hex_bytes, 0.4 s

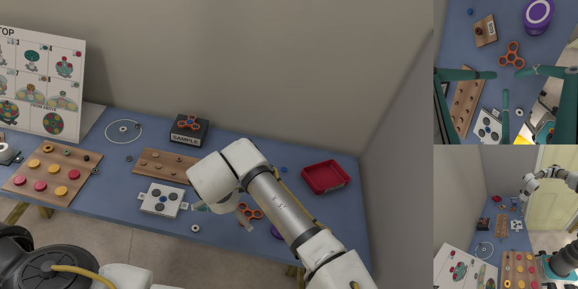R 100 736 508, 25 88 39, -32 46 -83, 39, tips 0 -26 168, 23 13 167, -23 13 168. Base. Camera 1573, 6 70 71, 100 -8 0

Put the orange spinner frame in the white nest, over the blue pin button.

9297E98ED76B88E8D9C57800800800800800800800800800800800800
